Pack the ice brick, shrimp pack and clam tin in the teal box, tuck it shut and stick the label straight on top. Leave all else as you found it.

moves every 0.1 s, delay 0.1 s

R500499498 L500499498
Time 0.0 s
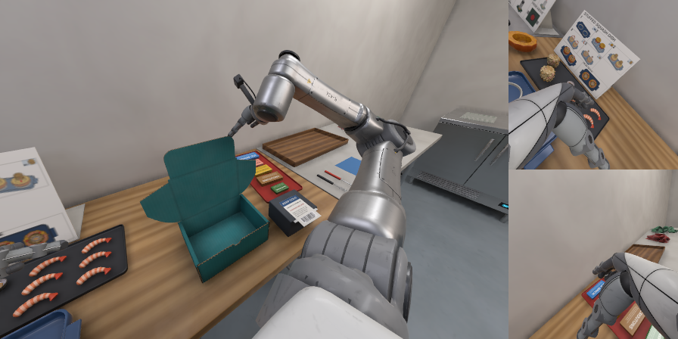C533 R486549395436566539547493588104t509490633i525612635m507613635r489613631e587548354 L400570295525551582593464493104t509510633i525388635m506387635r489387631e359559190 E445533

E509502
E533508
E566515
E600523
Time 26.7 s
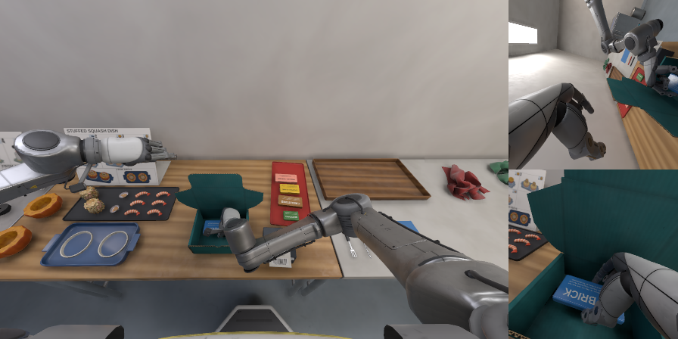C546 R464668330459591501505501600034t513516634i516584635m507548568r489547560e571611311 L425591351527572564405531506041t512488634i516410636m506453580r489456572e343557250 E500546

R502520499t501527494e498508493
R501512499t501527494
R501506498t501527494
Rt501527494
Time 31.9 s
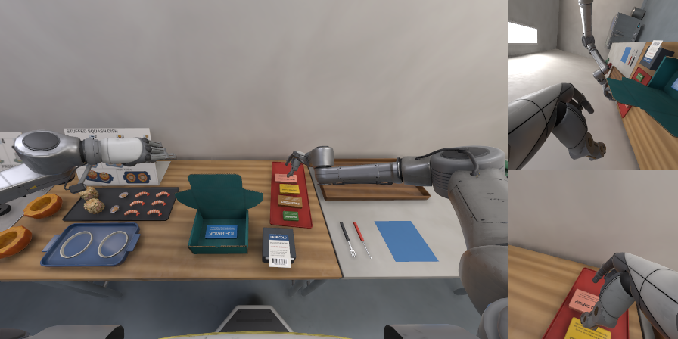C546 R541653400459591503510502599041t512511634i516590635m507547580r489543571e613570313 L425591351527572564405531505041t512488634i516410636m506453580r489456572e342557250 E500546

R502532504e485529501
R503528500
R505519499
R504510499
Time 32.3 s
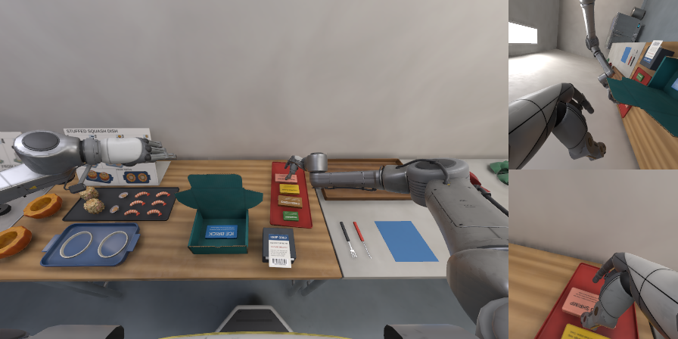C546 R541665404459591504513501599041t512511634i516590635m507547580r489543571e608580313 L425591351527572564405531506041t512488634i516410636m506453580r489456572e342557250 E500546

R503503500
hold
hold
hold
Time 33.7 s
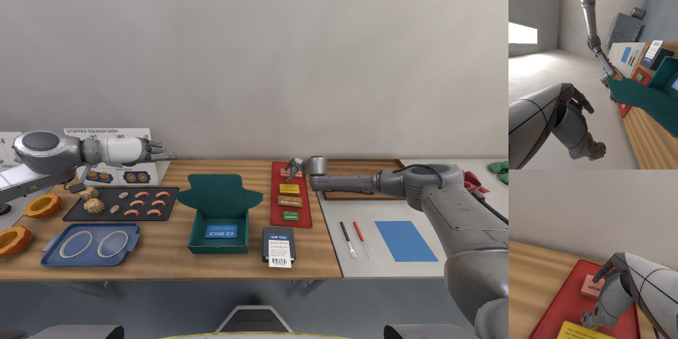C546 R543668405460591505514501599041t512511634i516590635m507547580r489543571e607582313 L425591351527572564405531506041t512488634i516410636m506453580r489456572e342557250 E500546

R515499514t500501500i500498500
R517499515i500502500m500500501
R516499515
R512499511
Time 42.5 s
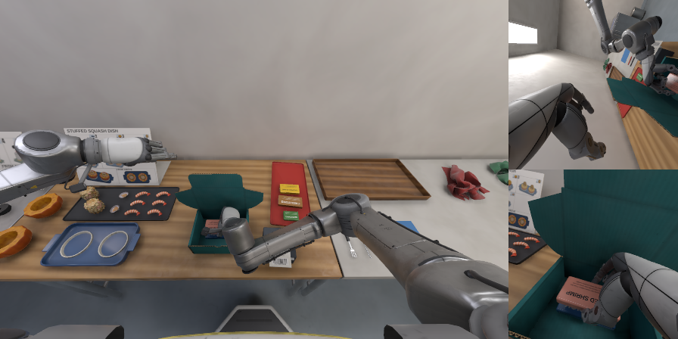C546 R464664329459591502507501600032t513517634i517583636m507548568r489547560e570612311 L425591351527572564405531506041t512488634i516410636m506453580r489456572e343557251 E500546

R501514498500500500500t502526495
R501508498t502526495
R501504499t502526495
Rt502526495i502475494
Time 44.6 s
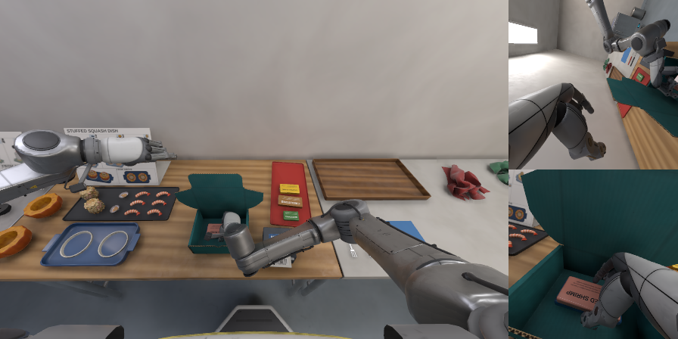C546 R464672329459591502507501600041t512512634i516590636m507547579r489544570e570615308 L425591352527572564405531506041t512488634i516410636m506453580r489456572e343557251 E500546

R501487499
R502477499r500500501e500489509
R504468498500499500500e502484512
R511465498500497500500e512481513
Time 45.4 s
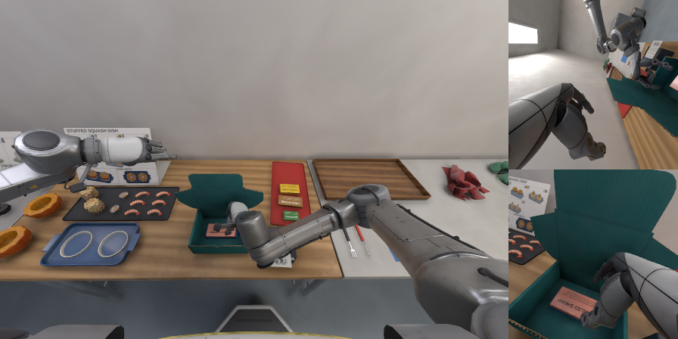C546 R474652328459591498497500600041t512512634i516590636m507547580r489544571e581604314 L425591351527572564405531506041t512488634i516410636m506453580r489456572e343557250 E500546

R556491495500489500500e562470487
R557494497499492500500e562470481
R557496498499494500500e558471476
R556497501500496500500e554470473
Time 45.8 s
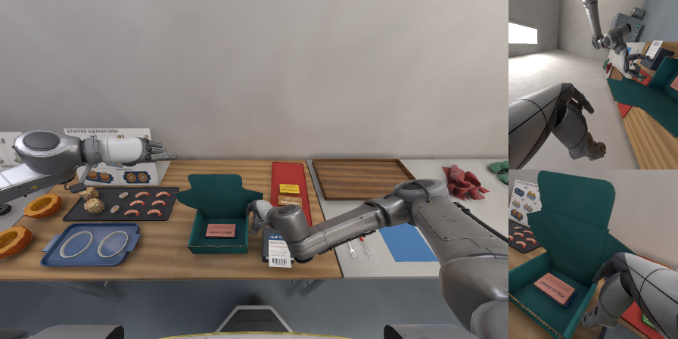C546 R496649326460591493483500599041t512512634i516590636m507547580r489544571e606592309 L425591351527572564405531506041t512488634i516410636m506453580r489456572e342557250 E500546

R553496506500497500500e548467473
R548495515e537466478
R542495525499499500500
R535494536
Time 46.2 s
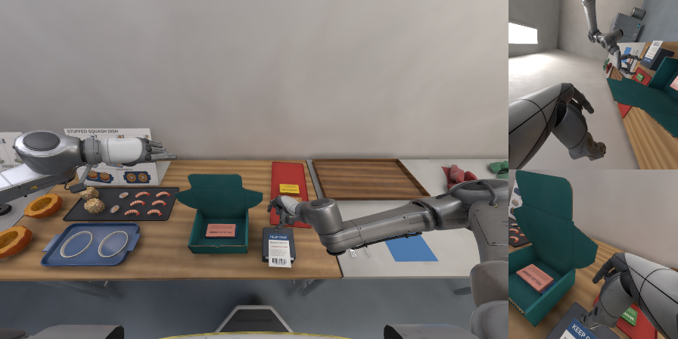C546 R517648331460591491479500598041t512512634i516590636m507547580r489544571e625579298 L425591352527572564405531506041t512488634i516410636m506453580r489456572e342557251 E500546

R530493545500501500500
R527495549500503500500e503477504
R525497549500505500500e499482507
R523500549500508500500e494492509
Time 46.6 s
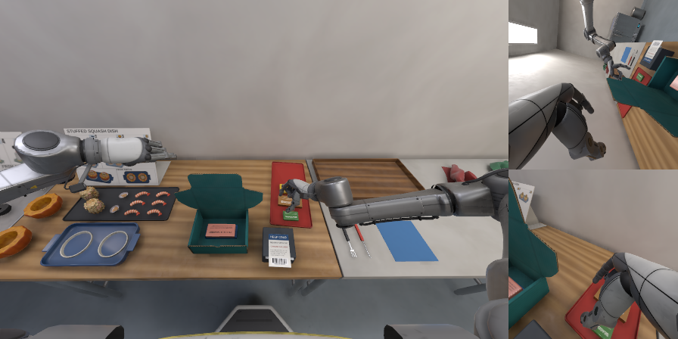C546 R530646349460591491481501598041t512512634i516590636m507547580r489544571e631568296 L425591352527572564405531506041t512488634i516410636m506453580r489456572e342557250 E500546

R522503549501511500500e492498510
R520506549501513500500
R518510549501514500500
R514515544501514499500
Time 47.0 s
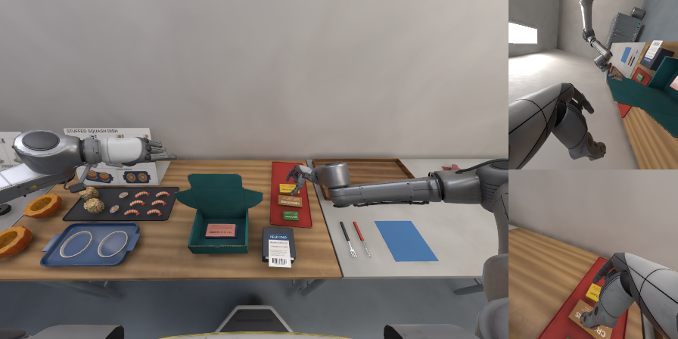C546 R538647371459591497496501600041t512512634i516590636m507547580r489544571e628565300 L425591351527572564405530506041t512488634i516410636m506453580r489456572e342557250 E500546

R510522535501512499500
R506529524501509499500
R503534513501506500500e484529505
R502532505e488526501
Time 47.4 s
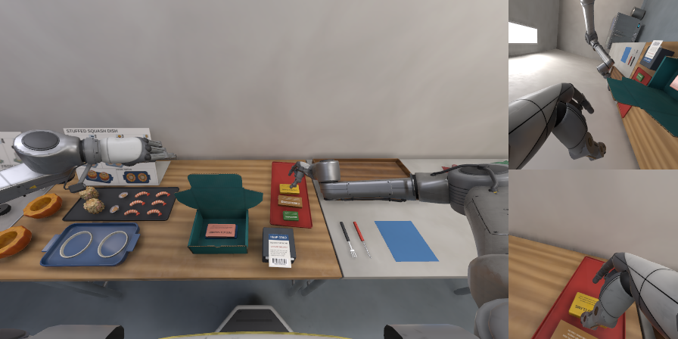C546 R543658385459591503511502599041t512512634i516590636m507547580r489544571e622573304 L425591351527572564405531506041t512488634i516410636m506453580r489456572e342557250 E500546

R503528500
R504519499
R504510500
hold
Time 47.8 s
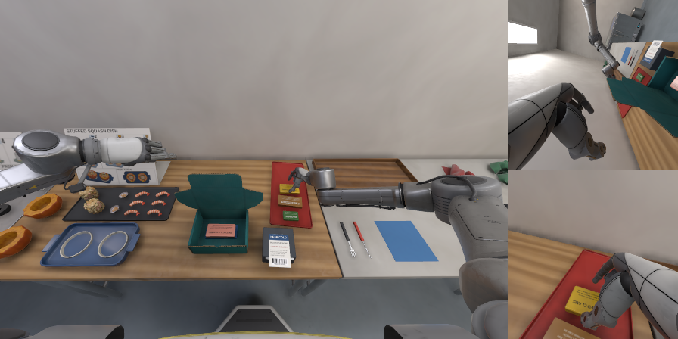C546 R544668386459591504512501599041t512512634i516590636m507547580r489544571e619582303 L425591351527572564405531506041t512488634i516410636m506453580r489456572e342557250 E500546

hold
hold
R502502498t500501500
R504505497t500503500i501495500r500500499
R505509497t500499500i500499500r500499500
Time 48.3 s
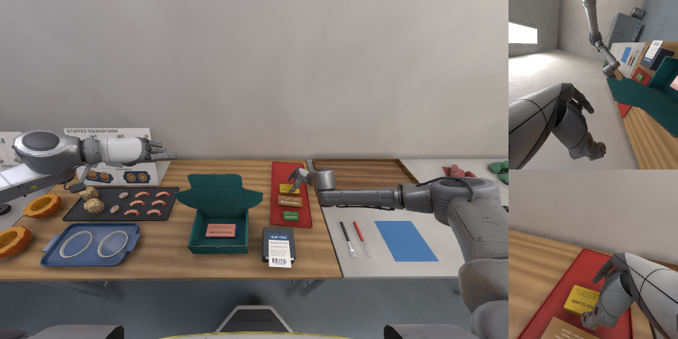C546 R544669386459591505513501599040t512512634i516590636m507547580r489544571e619583303 L425591351527572564405531506041t512488634i516410636m506453580r489456572e342557250 E500546

R504511498t500501500i500499500r500499500
R502512498t500499500i500502500r500500501
R500510499r500501500
R500508499
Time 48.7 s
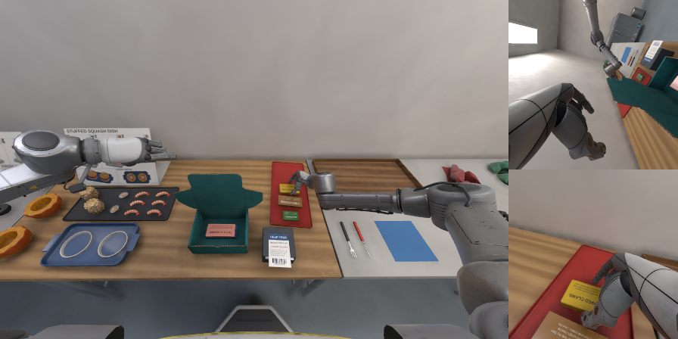C546 R545673386459591505513501599039t512513634i516588636m507547580r489543571e618587301 L425591351527572564405531506041t512488634i516410636m506453580r489456572e342557250 E500546

R501504499i500501500
R501501499
hold
hold
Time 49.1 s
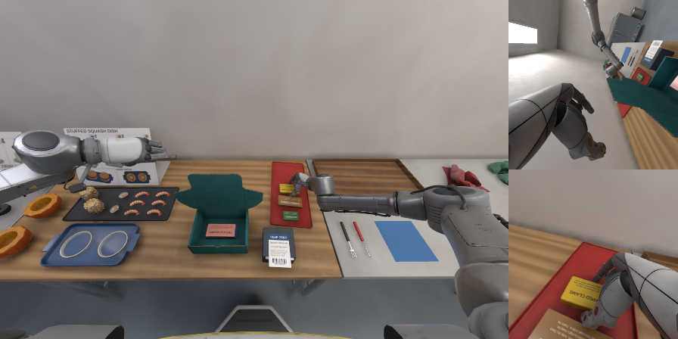C546 R545676386459591505513501599040t512512634i516589636m507547580r489544571e618589301 L425591351527572564405531506041t512488634i516410636m506453580r489456572e342557250 E500546

Ri500498500
Rt501503500i500495500
Rt501507500
Rt502509500i500495500
Rt500504499i501493499
Rt501515498i502480497m500500497r500500497
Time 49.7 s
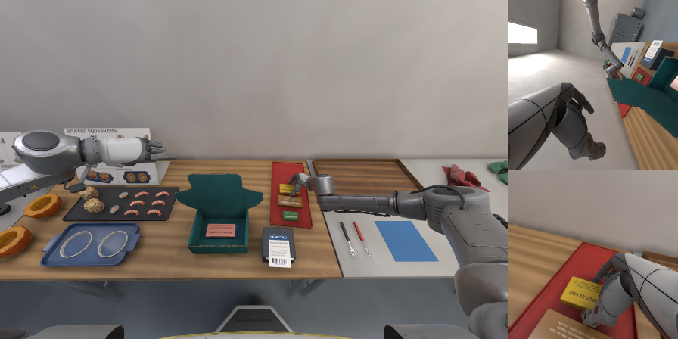C546 R545676386459591505513501599034t513516634i516585636m507547580r489544571e617589301 L425591351527572564405531506041t512488634i516410636m506453580r489456572e342557250 E500546

Rt501528494i503468492
Rt502532493i503468491m500500496r500500497
Rt503536491i504467490m500500497r500500497
Rt503536491m500500497r500500497
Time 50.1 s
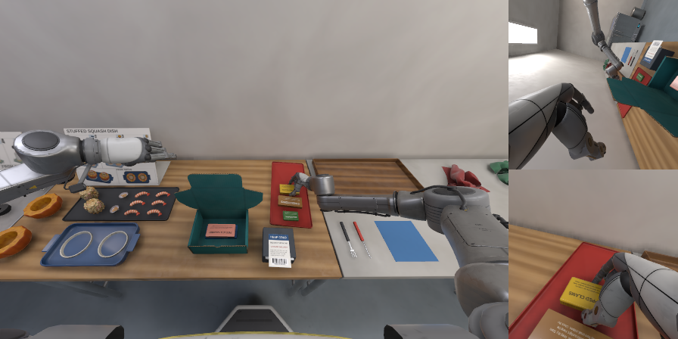C546 R545676386459591505513501599032t513516634i516582635m507547577r489544568e617589301 L425591351527572564405531506041t512488634i516410636m506453580r489456572e342557250 E500546

Rt503535491m500500497r500500497
Rt503533492m500500497r500501497
Rt503531493i503469492m500500497r500501497
R500495499t502529493i502471492m500500497r500501497
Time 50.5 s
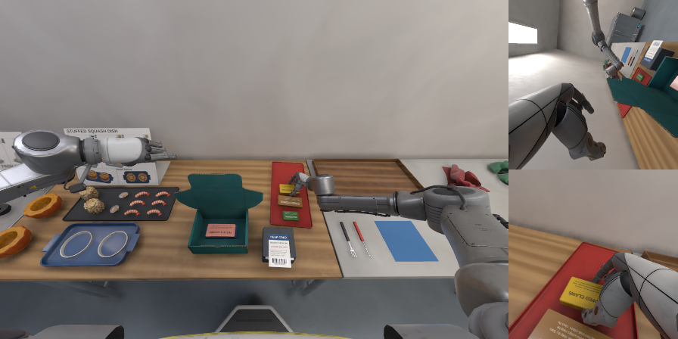C546 R545676386459591505513501599032t513517634i517582635m507547572r489544564e617589301 L425591351527572564405531506041t512488634i516410636m506453580r489456572e342557250 E500546

R500490498t502528494i502473493m500500497
R501481499t502526495i502474494m500501498r500501498
R501473499t502525495i503475494m500501498
R500464497500499500500t502524496i502476495r500501499e508470507
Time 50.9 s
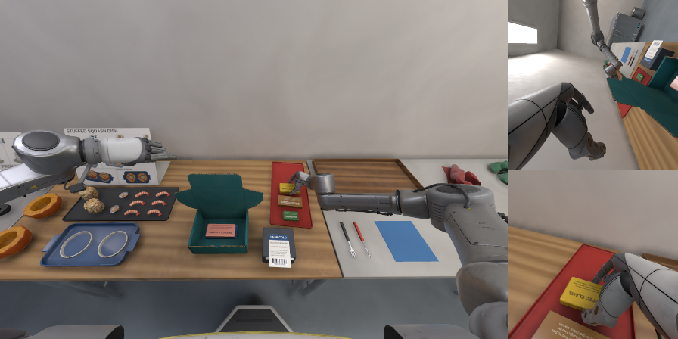C546 R545672385459591505513500599032t513516634i517582635m507548569r489545561e619586301 L425591351527572564405531506041t512488634i516410636m506453580r489456572e342557250 E500546

R499459494500498500500t502523496i502477495e509464507
R496461486500496500500t502524496
R492467475499493500500t502525496
R487478463499490500500t502526495i503475494
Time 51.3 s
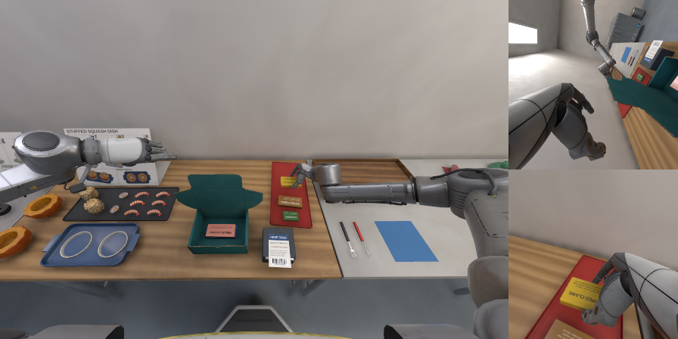C546 R544657383459591504510500599033t513516634i516582635m507548568r489546560e623574302 L425591351527572564405531506041t512488634i516410636m506453580r489456572e342557250 E500546

R483487453499489500500t502526495
R481494446500488500500t502527495i503474494e510496490
R481496445500488500500t502527495
R480497445499489501500t502527494
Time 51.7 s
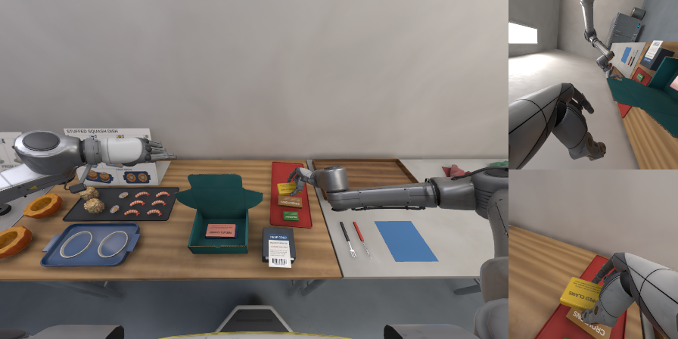C546 R538650365460592498496500600033t513516634i517582635m507548568r489546560e629569298 L425591351527572564405531506041t512488634i516410636m506453580r489456572e342557250 E500546

R480498445499490501500t502527494
R480500444499491501500t502527494e503508493
R479501446499493500500t502527494i503473493
R475501453499495500500t502527494
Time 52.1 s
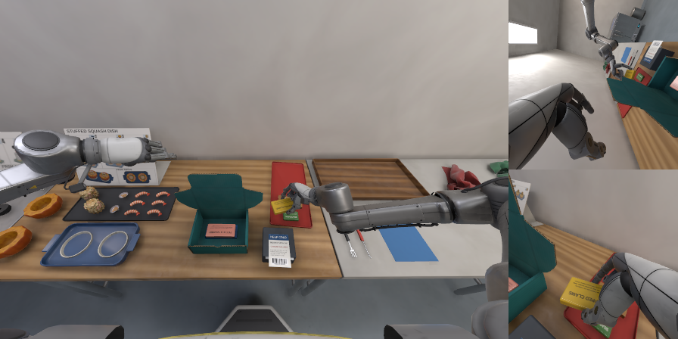C546 R529649342460591492482500598033t513516634i517582635m507548568r489546560e632572293 L425591352527572564405531506041t512488634i516410636m506453580r489456572e342557250 E500546

R468502461499496500500t502527494
R459502474t502527494e474526519
R451502486500500501500t502527494e462527528
R445502494500502501500t502527494e453528532
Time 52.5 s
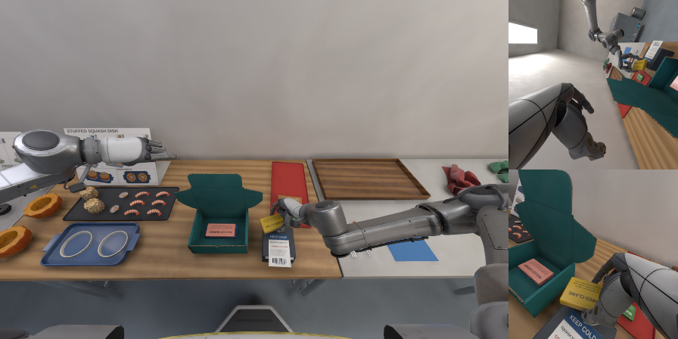C546 R515650327461591490477501597033t513516634i517582635m507548568r489546560e626581297 L425591352527572564405530506041t512488634i516410636m506453580r489456572e342557251 E500546

R443502498500503500500t502527494e447529531
R444501499500504500500t502527494e443528527
R446501500500506500500t502527494e442526522
R450502501501509500500t502527494e441525517
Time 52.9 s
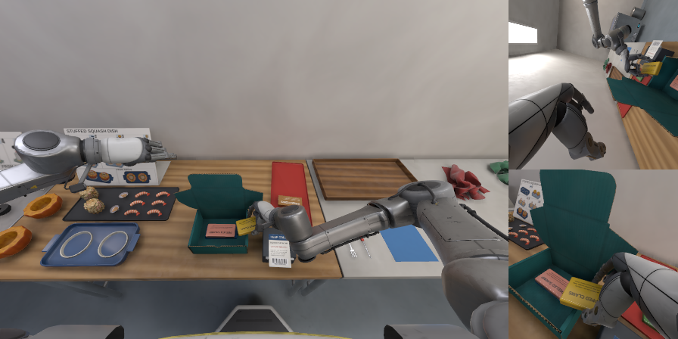C546 R492652326460591491480501598033t513516634i517582635m507548568r489546560e605593309 L425591352527572564405531505041t512488634i516410636m506453580r489456572e343557250 E500546

R452503503501512500500t502527495e441525511
R457503504501513500500t502527495e444523506
R462502504500512500500t502527495e450519502
R473501503500509500500t502526495i502474494e463513500
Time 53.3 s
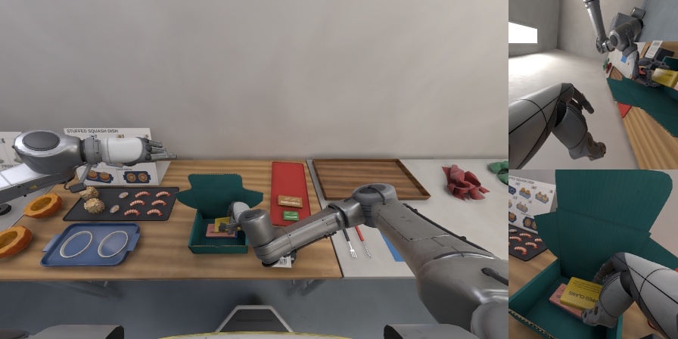C546 R472653328459591497496501600033t513516634i517582635m507548568r489546560e581604314 L425591351527572564405531505041t512488634i516410636m506453580r489456572e343557250 E500546

R483500502501506500500t502527495e476507500
Rt502527495
R499499499t502527495
Rt502526495i503475494
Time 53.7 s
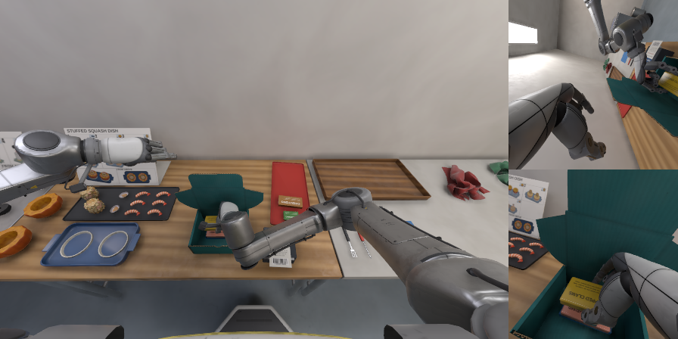C546 R463654329460592501505501600033t513516634i516582635m507548568r489546560e570607314 L425591351527572564405531506041t512488634i516410636m506453580r489456572e343557250 E500546

Rt502526495
R501500499t502526495
R503504499500501501500t502526495
R505509499t502527495
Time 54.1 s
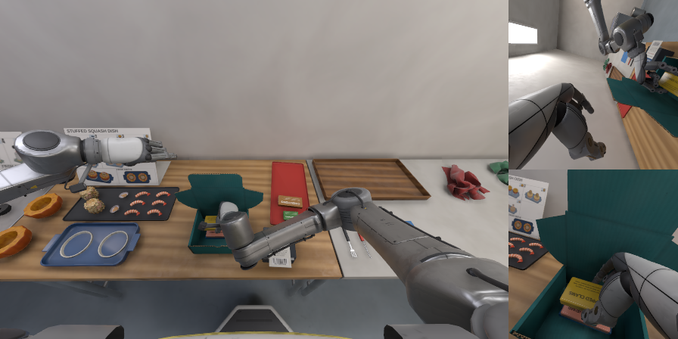C546 R463654329460591501505501600033t513516634i516582635m507548568r489546560e570608314 L425591351527572564405531506041t512488634i516410636m506453580r489456572e343557250 E500546

R505518500500501500500t502527495
R503525499500501500500t501527495e500509493
R502524499t501527495e499508494
R502518499t501527495e499506495
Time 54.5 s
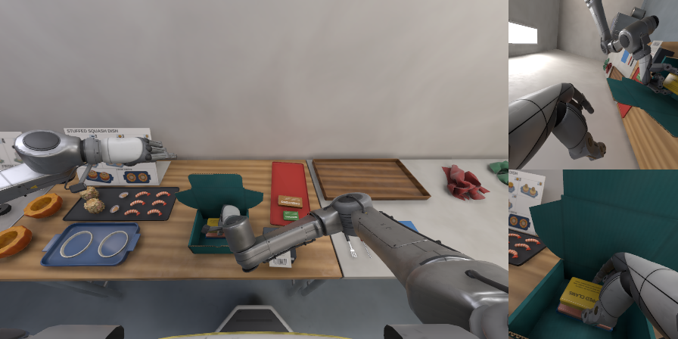C546 R464661330459591502507501600033t513516634i516582635m507548568r489546560e571611312 L425591351527572564405531506041t512488634i516410636m506453580r489456572e343557251 E500546

R501510499t501527495
R501506499t501527495
Rt501527494i503474494
Rt501527494
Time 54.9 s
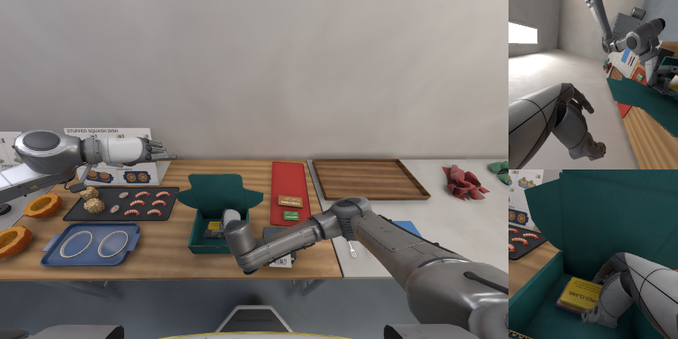C546 R464667330459591502507501600033t513516634i516582635m507548568r489546560e571613310 L425591351527572564405531506041t512488634i516410636m506453580r489456572e343557250 E500546

Rt501527495
Rt501527495
Rt501521496i503480496 Lt500499500i500502500
Rt500507499i501493499 L502499500501502500500t501496500i500505500
Rt500499500i499500500 L504499502502505500500t501492501i500508500
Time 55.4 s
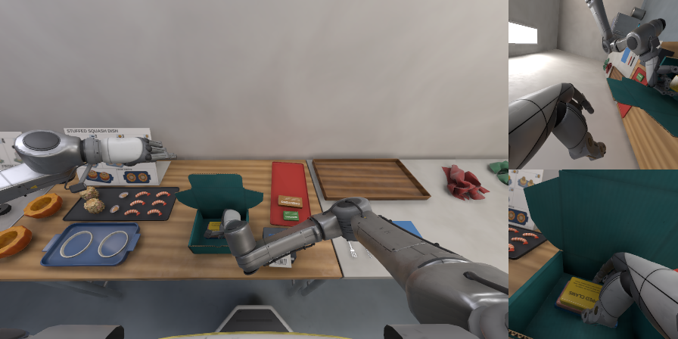C546 R464668330459591502507501600033t513516634i517582635m507548568r489546560e571613310 L425591352527572564405531506040t512488634i516411636m506453580r489456572e343557250 E500546

Ri499501500 L506499504503509501500t502490501i500510500
R501498499 L508500507504512501500t501492500i500511500
R501493499t500500499i500501500 L510500509505515501500t501493500i500505500
R502486499t500498500i501503500 L511500510505516501500t500503500
